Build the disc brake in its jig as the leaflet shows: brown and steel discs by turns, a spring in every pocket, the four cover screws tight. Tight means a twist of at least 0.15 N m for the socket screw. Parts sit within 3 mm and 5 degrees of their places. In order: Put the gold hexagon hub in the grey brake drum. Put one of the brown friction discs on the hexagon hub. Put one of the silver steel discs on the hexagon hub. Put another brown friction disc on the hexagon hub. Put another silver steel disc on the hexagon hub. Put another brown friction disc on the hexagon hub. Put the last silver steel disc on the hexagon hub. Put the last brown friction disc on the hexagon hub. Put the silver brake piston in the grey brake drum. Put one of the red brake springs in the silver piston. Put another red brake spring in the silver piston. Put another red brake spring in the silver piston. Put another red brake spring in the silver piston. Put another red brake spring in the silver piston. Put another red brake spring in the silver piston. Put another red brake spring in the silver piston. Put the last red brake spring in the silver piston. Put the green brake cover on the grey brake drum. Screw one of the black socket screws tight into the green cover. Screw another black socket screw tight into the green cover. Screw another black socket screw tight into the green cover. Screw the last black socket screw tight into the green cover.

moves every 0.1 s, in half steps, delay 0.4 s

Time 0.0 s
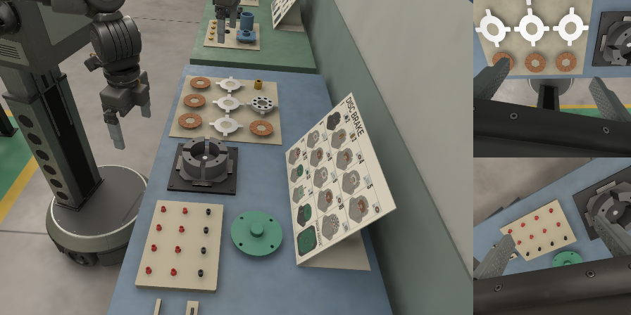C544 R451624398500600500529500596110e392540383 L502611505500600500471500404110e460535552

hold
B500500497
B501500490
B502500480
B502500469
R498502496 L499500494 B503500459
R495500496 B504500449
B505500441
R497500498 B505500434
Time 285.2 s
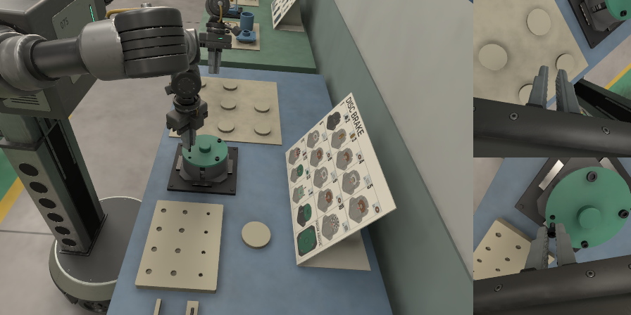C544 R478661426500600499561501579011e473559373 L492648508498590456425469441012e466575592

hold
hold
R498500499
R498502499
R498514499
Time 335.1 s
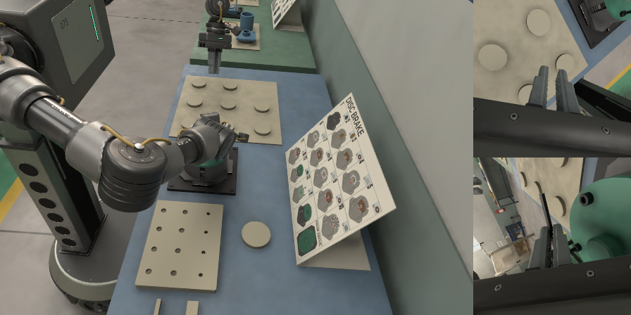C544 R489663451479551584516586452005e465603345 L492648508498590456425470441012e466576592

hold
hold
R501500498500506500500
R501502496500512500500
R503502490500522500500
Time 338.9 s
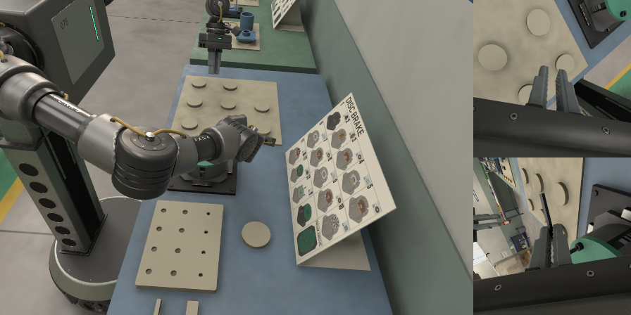C544 R509662449488550586513586451005e468602352 L492648507498590456425469441012e466576592

R500502500
R500502497
R501502496
hold
R501500498
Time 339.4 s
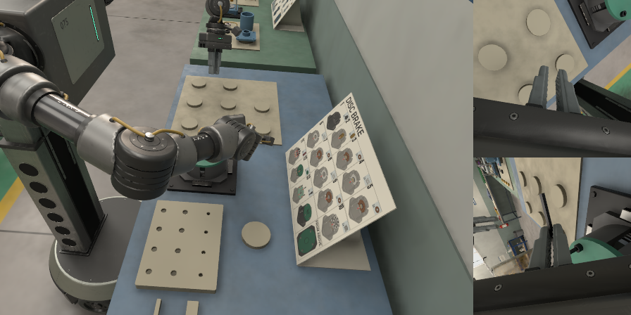C544 R509662450490552585513585449005e468602351 L492648507498590456425469441012e466576592

R502500501
R500500503
R499502502
R498504499
hold
hold
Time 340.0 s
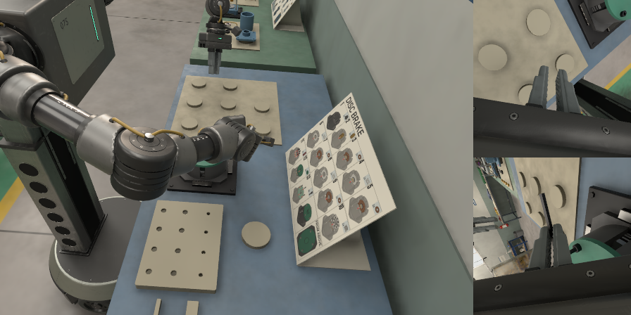C544 R509663449490552585513585449005e468602351 L492648507498590456425470441012e466576592

hold
R500500497500506500500
R501500496500512500500
R502502491500522500500e482506471
R503500487500530500500
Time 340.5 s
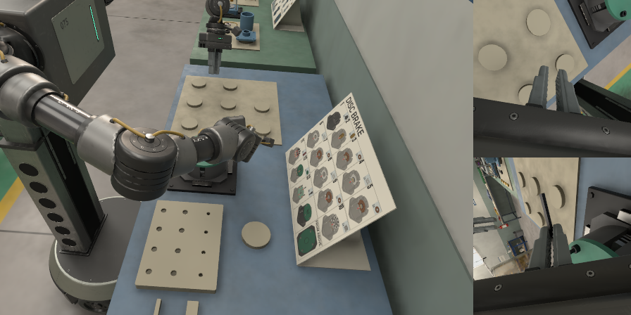C544 R509663449490552585513585449005e468602351 L492648507498590456425469441012e466576592

R501500483500534500500
R500500480500534500500
R500500480500534503500
R499500482500530503500
R497500485500520503500
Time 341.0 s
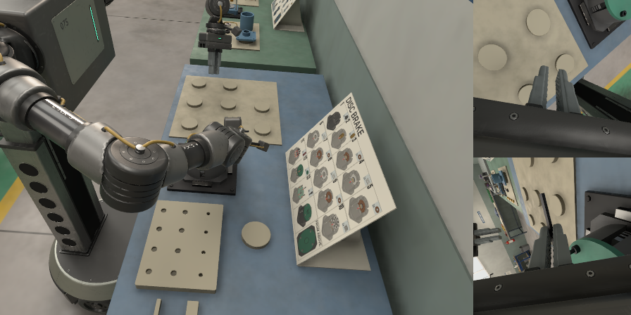C544 R510663448505552585505585448005e465604346 L492648508498590456425469441012e466576592

hold
R497500490
L498498499
hold
R498500496499496502500
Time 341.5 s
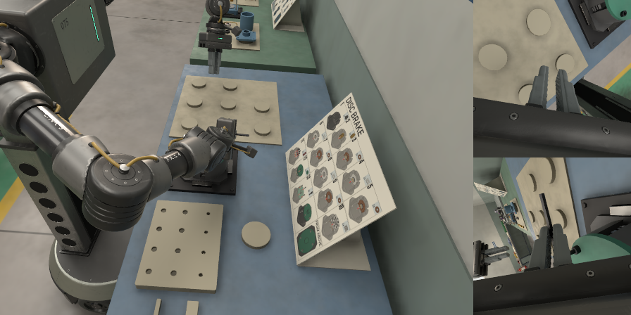C544 R510663446524552582493585448005e459608339 L492648508498590456425469441012e466576592

R499500502499486502500
R498490506497482500500
R498472503
R492458497500492500500
R481462488500492500500
R466474479500486500500 L497500500
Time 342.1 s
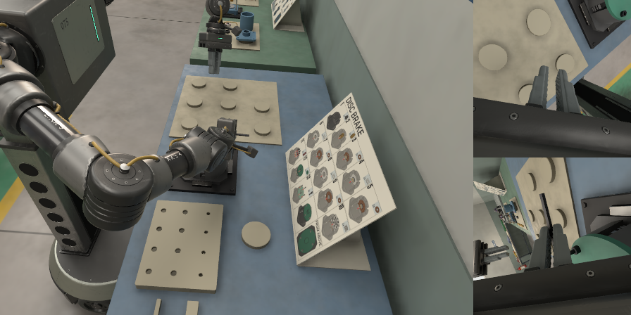C544 R510663446521552583495585448005e459607340 L492648508498590456425469441012e466576592

R450488464500478500500
R437498454502472501500e471482465 L500500500
R431500449502472501500e468480463
R434502451500472500500
R438506452500474500500
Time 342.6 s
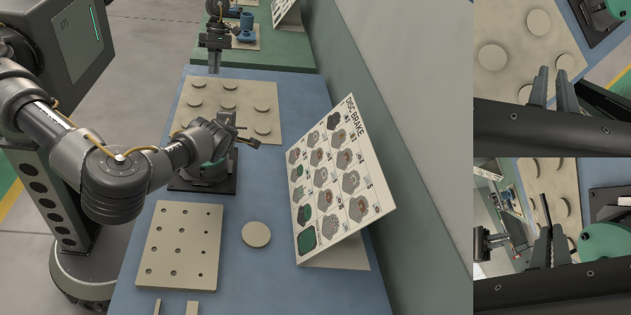C544 R507656444513553584500585447005e459601338 L492648508498590456425469441012e466576592

R456514466500480500500
R476528482
R491532495
R498522499
R500508500
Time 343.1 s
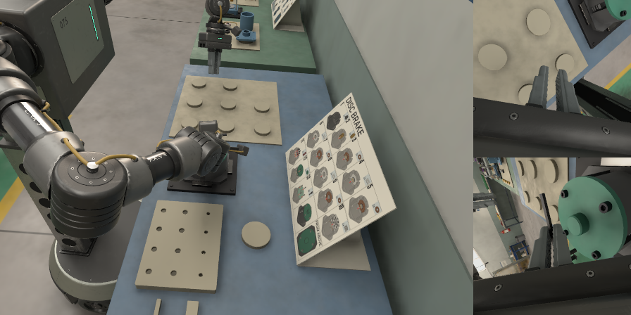C544 R491656432494552585512585449005e452597329 L492648508498590456425470441012e466575592

hold
hold
R500500500
hold
hold
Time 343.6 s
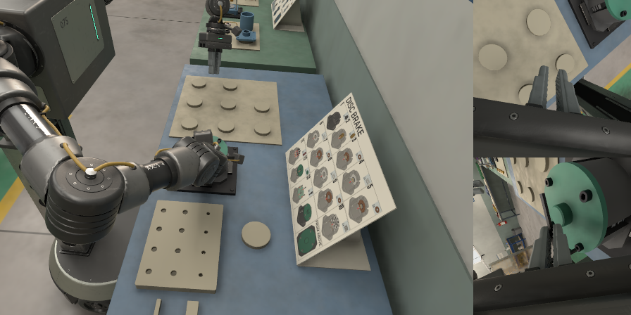C544 R488661430490552585514585449005e451600329 L492648508498590456425469441012e466575592

hold
R499502502498500499500
R498504503498500496500
R498504503
R499504502
R501502498
hold
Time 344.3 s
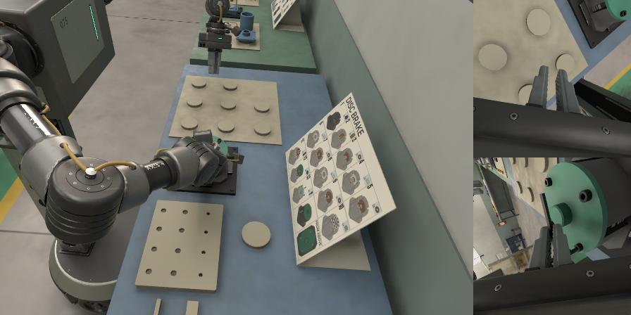C544 R488662430491553584515585449005e451600329 L492648508498590456425470441012e466575592

R502500497
hold
R502500501
R499500504
R499502502
